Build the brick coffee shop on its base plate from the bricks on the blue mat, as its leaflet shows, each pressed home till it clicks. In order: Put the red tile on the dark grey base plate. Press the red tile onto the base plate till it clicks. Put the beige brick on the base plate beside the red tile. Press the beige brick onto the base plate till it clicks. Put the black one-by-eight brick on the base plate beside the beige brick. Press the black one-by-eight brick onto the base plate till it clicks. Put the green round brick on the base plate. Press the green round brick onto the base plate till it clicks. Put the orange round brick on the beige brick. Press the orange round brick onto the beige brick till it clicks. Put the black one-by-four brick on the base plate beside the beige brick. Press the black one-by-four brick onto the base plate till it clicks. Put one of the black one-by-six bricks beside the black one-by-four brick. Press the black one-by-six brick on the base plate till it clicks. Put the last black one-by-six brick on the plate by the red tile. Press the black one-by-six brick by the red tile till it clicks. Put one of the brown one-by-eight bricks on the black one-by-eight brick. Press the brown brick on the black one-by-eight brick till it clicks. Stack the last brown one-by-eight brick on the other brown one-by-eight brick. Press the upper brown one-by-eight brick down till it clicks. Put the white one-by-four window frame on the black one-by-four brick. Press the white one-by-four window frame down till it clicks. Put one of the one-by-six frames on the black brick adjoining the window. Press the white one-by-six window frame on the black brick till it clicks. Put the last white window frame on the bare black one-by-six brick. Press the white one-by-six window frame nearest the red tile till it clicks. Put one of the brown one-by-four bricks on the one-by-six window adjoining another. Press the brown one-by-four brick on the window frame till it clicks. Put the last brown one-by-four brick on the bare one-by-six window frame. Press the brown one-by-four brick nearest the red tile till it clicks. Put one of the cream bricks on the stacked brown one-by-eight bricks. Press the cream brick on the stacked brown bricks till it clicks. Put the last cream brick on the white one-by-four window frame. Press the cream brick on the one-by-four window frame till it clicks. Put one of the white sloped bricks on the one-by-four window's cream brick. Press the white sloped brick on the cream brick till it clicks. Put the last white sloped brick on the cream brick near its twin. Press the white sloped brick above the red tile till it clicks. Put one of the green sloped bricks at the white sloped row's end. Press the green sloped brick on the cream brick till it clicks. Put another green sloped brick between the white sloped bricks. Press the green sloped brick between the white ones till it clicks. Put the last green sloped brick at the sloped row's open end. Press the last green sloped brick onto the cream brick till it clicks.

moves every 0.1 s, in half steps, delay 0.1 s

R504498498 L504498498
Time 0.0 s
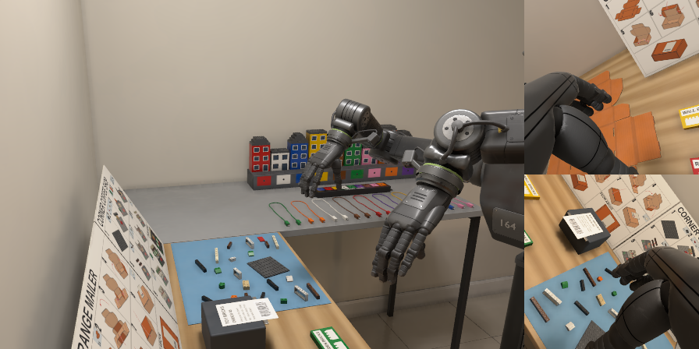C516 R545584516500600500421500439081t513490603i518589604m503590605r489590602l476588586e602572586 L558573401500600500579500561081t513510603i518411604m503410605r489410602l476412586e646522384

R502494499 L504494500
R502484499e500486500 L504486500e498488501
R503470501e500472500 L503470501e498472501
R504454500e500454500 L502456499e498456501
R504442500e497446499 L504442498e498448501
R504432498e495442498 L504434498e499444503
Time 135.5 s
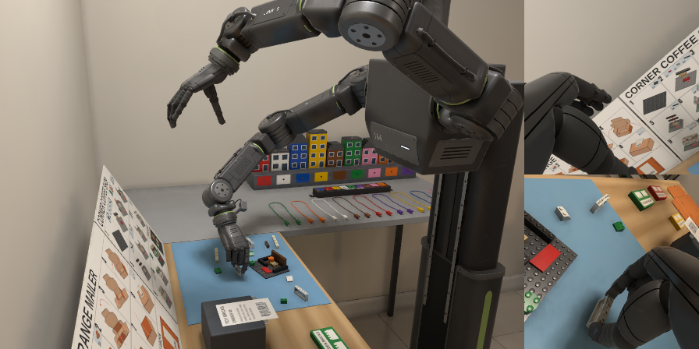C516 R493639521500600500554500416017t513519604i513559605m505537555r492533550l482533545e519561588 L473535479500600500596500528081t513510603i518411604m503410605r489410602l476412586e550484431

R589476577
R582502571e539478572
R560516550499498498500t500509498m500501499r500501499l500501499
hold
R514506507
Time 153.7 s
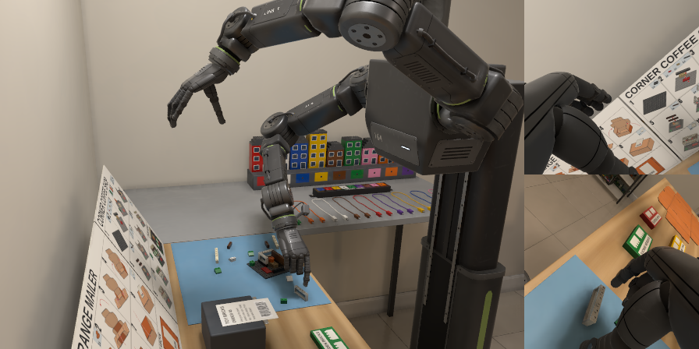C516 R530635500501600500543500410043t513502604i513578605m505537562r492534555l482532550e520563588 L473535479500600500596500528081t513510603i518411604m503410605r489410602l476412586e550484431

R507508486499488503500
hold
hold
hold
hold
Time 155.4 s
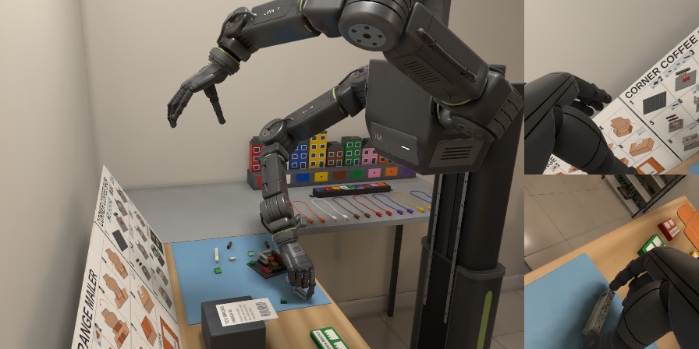C516 R532642497500600500553500415034t513508604i513571605m505537562r492534555l482532550e520566582 L473535479500600500596500528081t513510603i518411604m503410605r489410602l476412586e550484431

Rt500504500i500495500
Rt500504500i500495500
R502500499t500502500i500497500
Rt500507500i500493500m500500499r500500499l501501499
Rt500509499i500491499m500500497r500500498l501500498
hold
Rt500511499i501490499m500500497r500500498l501500498
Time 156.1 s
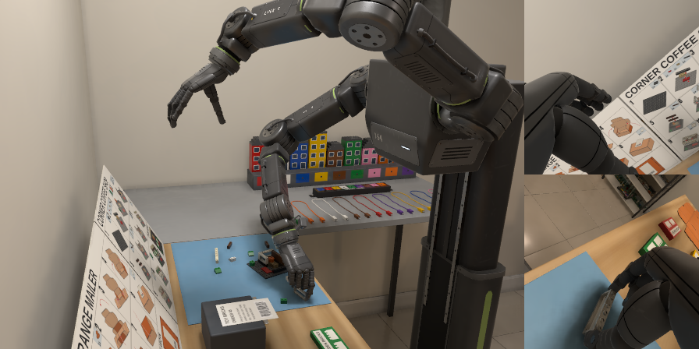C516 R532642497500600500553500415029t513511604i512567606m505537561r492534554l482533549e520566582 L473535479500600500596500528081t513510603i518411604m503410605r489410602l476412586e550484431

Rm500500497r500500498l501500498
Rr500500498
Rt501510499m500500497r500500498l500500498
R502490504500506500500
R498470512500516500500m500500498r499500498l500500498
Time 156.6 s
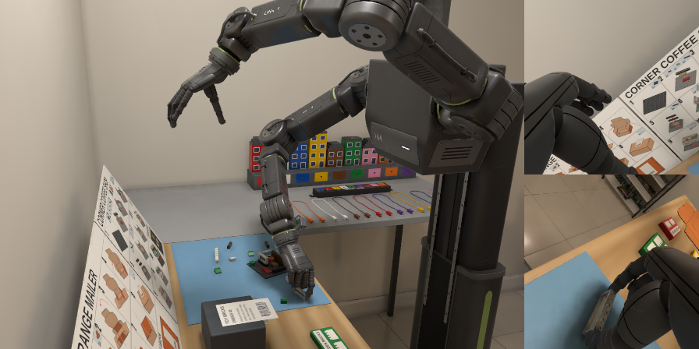C516 R531642497500600500553500415029t513511604i513567605m505537557r492534551l483533546e520566582 L473535479500600500596500528081t513510603i518411604m503410605r489410602l476412586e550484431

R492456523500534500500m500500498r499500498
R489454535500552500500
R486462543500564500500
R484472550500572500500m500501499r500501499l500501499
R484480550500574500500
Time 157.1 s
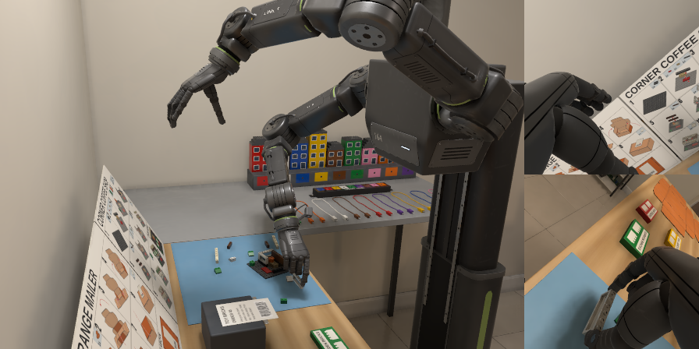C516 R529635502500600500529500404029t513511604i513567605m505537554r491534549l482533544e523564592 L473535479500600500596500528081t513510603i518411604m503410605r489410602l476412586e550484431

R482486551500576500500
R482490549500576500500
R482492549500576500500t500510499r500501499l500501499
R484496548500574500500
R484498548501574502500
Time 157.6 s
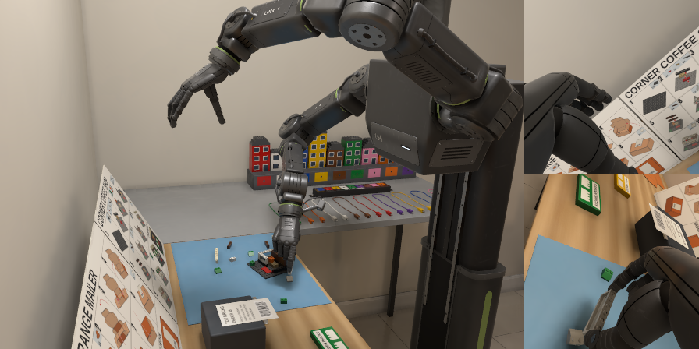C516 R525632513500600500475500403029t513511604i513567605m505538553r492535548l482534543e536566607 L473535479500600500596500528081t513510603i518411604m503410605r489410602l476412586e550484431

R482500551501576502500e550512526
R482502551501576502500
R485504546501572502500
R486508539501562502500
R492508527500544500500
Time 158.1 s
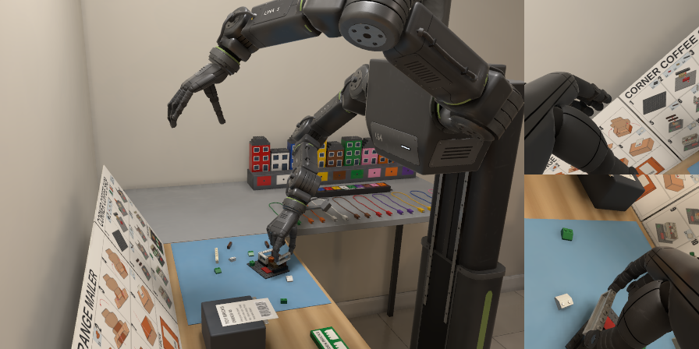C516 R521632524500600500429500430029t512511604i513567605m505538553r492536547l482535543e547569613 L473535479500600500596500528081t513510603i518411604m503410605r489410602l476412586e549484431

R495504515500526500500
hold
hold
R504500498
hold
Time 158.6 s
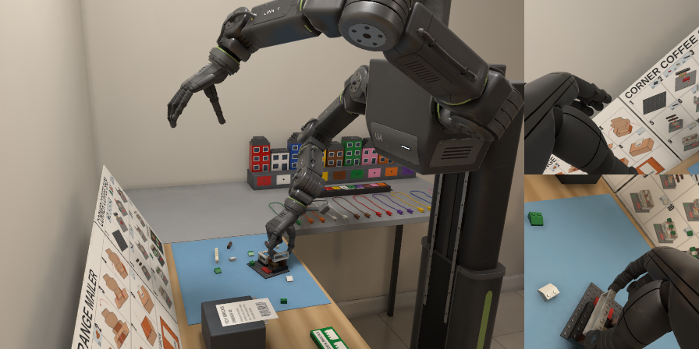C516 R520633527500600500416500446029t512511604i513567605m505538553r492536547l482535543e550571613 L473535479500600500596500528081t513510603i518411604m503410605r489410602l476412586e549484431

hold
hold
hold
R503500497
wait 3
R504500498503500501500
R506504498
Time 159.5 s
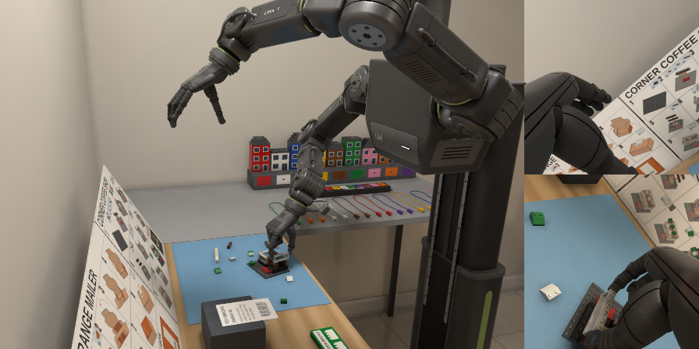C516 R520633527500600500416500446029t512511604i513567605m505538553r492536547l482535543e550571613 L473535479500600500596500528081t513510603i518411604m503410605r489410602l476412586e549484431

R506512498
R504520498503500501500
R500522500
R499520503
R501514502
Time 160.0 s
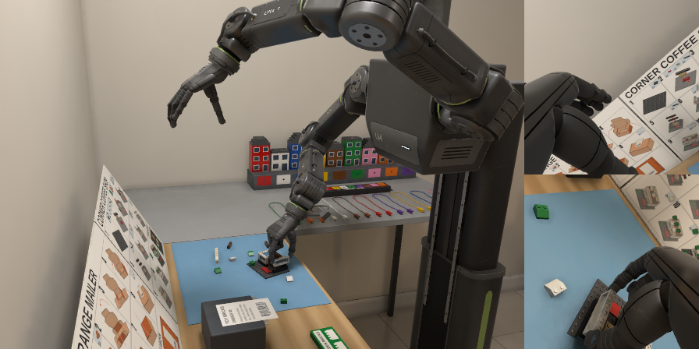C516 R520637527500600502416501446029t512511604i513567605m505538553r492536547l482535543e551573612 L473535479500600500596500528081t513510603i518411604m503410605r489410602l476412586e549484431

R502510499
R502508499
R502506499
hold
hold
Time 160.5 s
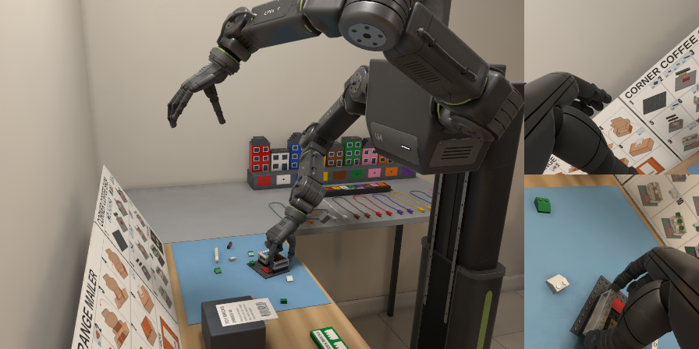C516 R520639527500600502416501446029t512511604i513567605m505538553r492536547l482535543e551573611 L473535479500600500596500528081t513510603i518411604m503410605r489410602l476412586e549484431

R502498499
R502496499
hold
R502498499
R502500499
R502502499
R502502499
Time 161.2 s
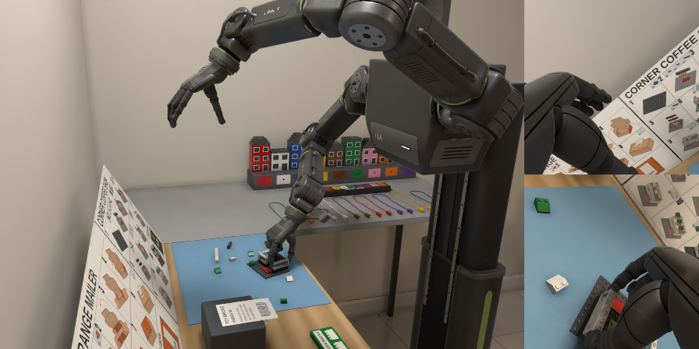C516 R520638527500600502416501446029t512511604i513567605m505538553r492536547l482535543e551573611 L473535479500600500596500528081t513510603i518411604m503410605r489410602l476412586e549484431

hold
hold
R502498499
Rt502510499r500501499
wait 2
R502500499
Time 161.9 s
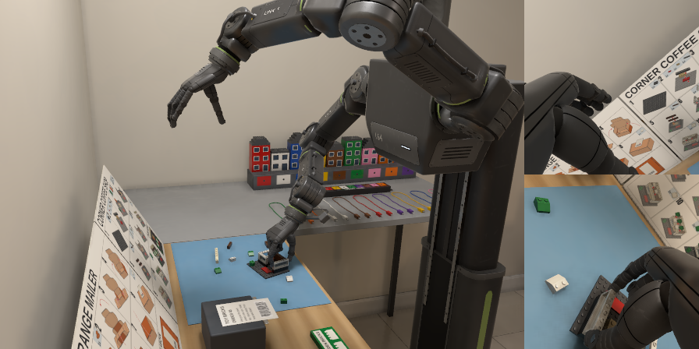C516 R520639527500600502416501446029t513511604i513567605m505538553r492536547l482535543e551573611 L473535479500600500596500528081t513510603i518411604m503410605r489410602l476412586e549484431

R502502499
hold
hold
hold
R502498499500498500500t499510499
R500496500500496500500
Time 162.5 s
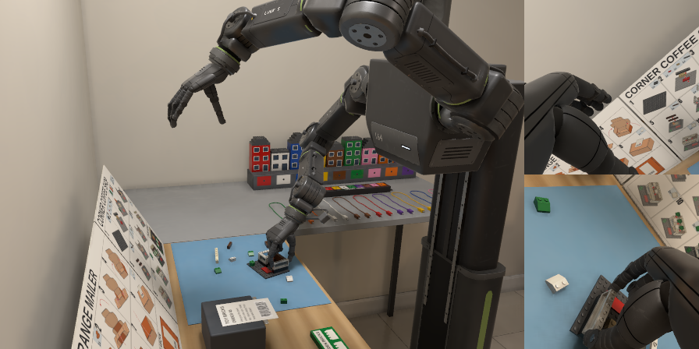C516 R520639527500600502416501446029t514511604i513567605m505538553r492536547l482535543e552573611 L473535479500600500596500528081t513510603i518411604m503410605r489410602l476412586e549484431

hold
R502500499
R502502499500498500500
hold
R502502499
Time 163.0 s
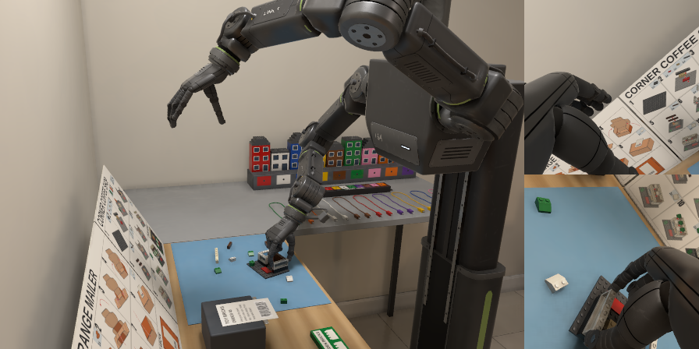C516 R520639527500600502417501444029t513511604i513567605m505538553r492536547l482535543e551573612 L473535479500600500596500528081t513510603i518411604m503410605r489410602l476412586e549484431

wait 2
R502500499t500507499i501493499
Rt500502500i500498500
R502498499t500499500i500501500
Rt500499500i500501500
Rt500498500i500502500
R502494499t500498500i500502500
R502482499t500495500i500506500m500500501r500499501l500500501
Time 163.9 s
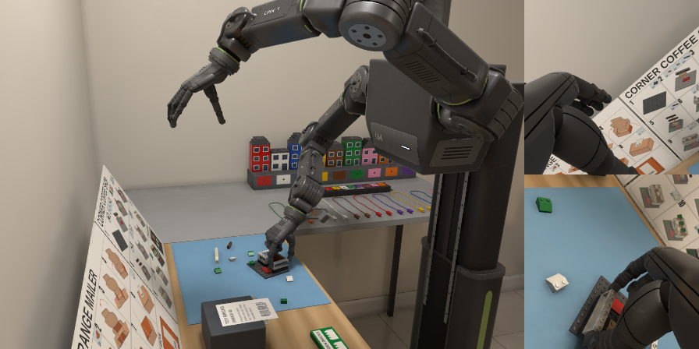C516 R520639527500600502417501444032t513509604i512569605m505538553r492536547l482535543e551573612 L473535479500600500596500528081t513510603i518411604m503410605r489410602l476412586e549484431

R502472499t500495500m500499504l501498502
R504474498m500498506r500498505l500499504
Rm500499506r500499504l500499503
Rm500500505r500500504
R502498499r500499504l501499504
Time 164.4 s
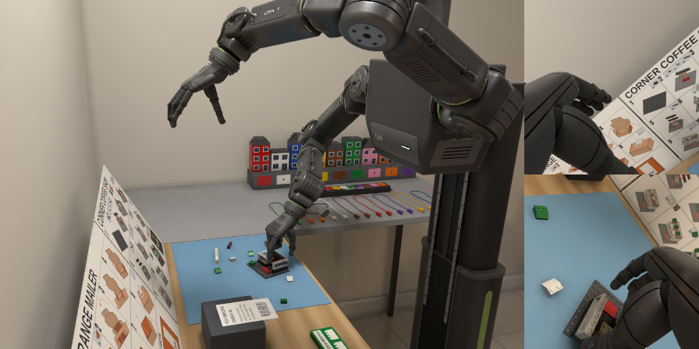C516 R520635527500600502417501444039t513504604i512574605m505536559r492534551l482533546e551571612 L473535479500600500596500528081t513510603i518411604m503410605r489410602l476412586e549484431

Rm500500502r500499504
hold
hold
R521496513496502486500
R537494526494502475500
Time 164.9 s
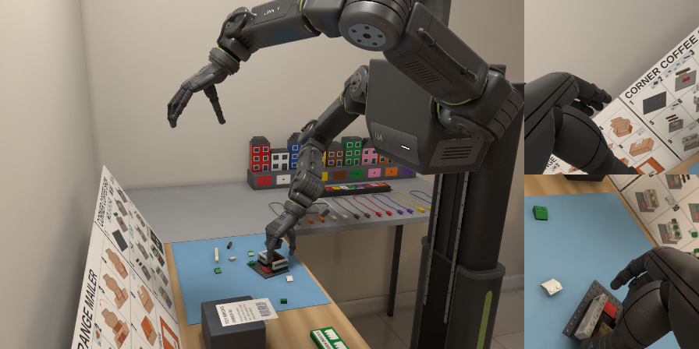C516 R520635527500600502417501444040t513503604i512575605m505536562r492534555l483532550e551571613 L473535479500600500596500528081t513510603i518411604m503410605r489410602l476412586e549484431

R542492532492502471500
R535492526492502477500
R521498515
R511502506497502493500
R505514502
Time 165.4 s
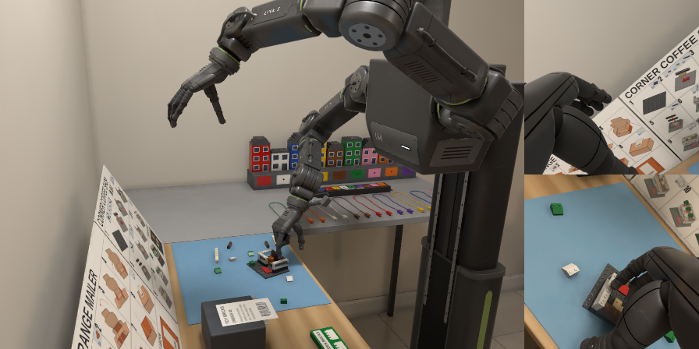C516 R527634532515599497417511445040t513503604i512575605m505536562r492534555l483532550e551565618 L473535479500600500596500528081t513510603i518411604m503410605r489410602l476412586e549484431

R504522500e496504495
R506528499
R507530501
R506530504
R506526504
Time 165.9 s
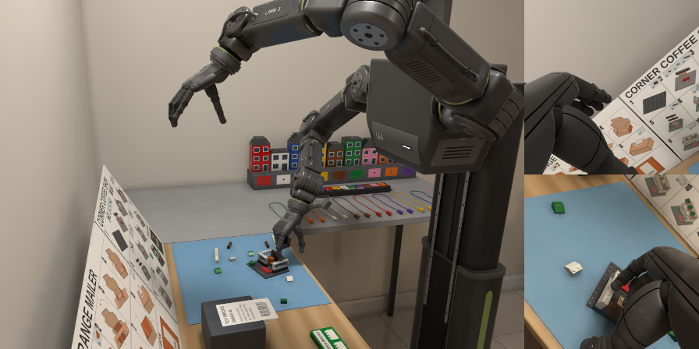C516 R527636532514599495417509445039t513503604i512574605m505536562r492534555l483532550e551565618 L474535479500600500596500528081t513510603i518411604m503410605r489410602l476412586e549484431

R503514503i502501501
R501502502i502501501
R500490500
R502484499
R504482498
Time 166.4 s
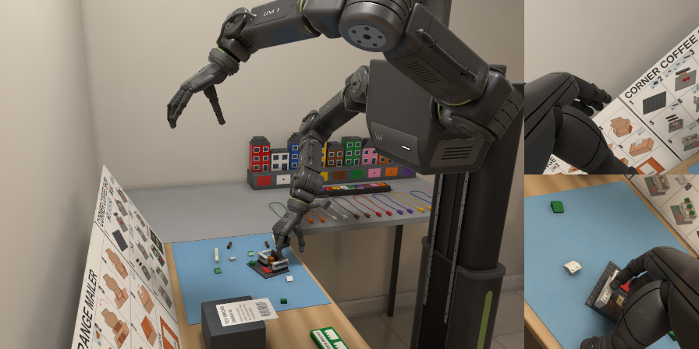C516 R527635533515599495417510445040t513503604i513574605m505536562r492534555l483532550e551564618 L473536479500600500596500528081t513510603i518411604m503410605r489410602l476412586e549484431

hold
hold
Ri499500500
hold
hold
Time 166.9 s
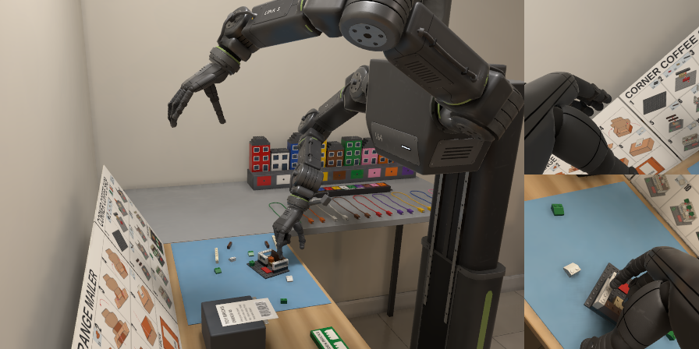C516 R527633533517599496417512445040t513503604i513575606m505536562r492534555l483532550e551564618 L473535479500600500596500528081t513510603i518411604m503410605r489410602l476412586e549484431

hold
R485496511501490502500t500503500i500498500
R466494523500480504500t500505500i500496500
R444492541499468507500
R429494552499462509500t500501500i500500499
